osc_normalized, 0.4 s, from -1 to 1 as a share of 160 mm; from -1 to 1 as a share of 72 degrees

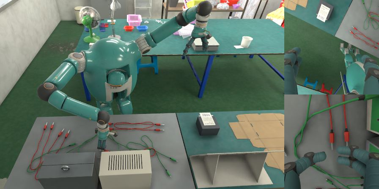R 460 -233 76, -4 -8 -100, 84 -54 0, 20, tips 0 -19 130, 12 18 131, -12 18 131. L 398 382 522, 0 0 -100, 0 -100 0, 126, tips 0 75 145, 12 -74 147, -12 -74 147. Base. Camera 1158 -350 1052, -67 35 -65, 45 89 2

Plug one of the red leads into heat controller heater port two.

[0.010, 0.019, -0.061, -0.001, 0.000, -0.009, 0.69, 0.000, 0.000, 0.000, 0.000, 0.000, 0.000, 0.000, 0.000, 0.000, 0.000, 0.000, 0.000, 0.000, 0.000, 0.000, -1.00, 0.000, 0.000, 0.000, 0.000, 0.000, 0.000, 0.000, 0.000, 0.000, 0.000, 0.000, 0.000]
